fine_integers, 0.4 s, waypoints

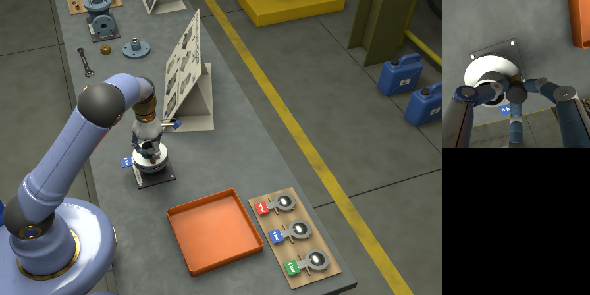R 396 271 144, 0 -1 -100, -73 -68 1, 26, tips 0 -20 147, 18 11 146, -19 11 147. Base. Camera 284 -742 1222, 22 65 -73, 95 -32 0
39582,27067,14389,28673,-12529,65,2560,0,-1986,14669,1793,1065,14612,-1884,1075,14685,0,0,0

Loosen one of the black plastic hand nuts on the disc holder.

39568,27070,14456,28662,-12538,77,4036,0,-2928,14696,2493,1510,14646,-2598,1518,14646,24,16,-4
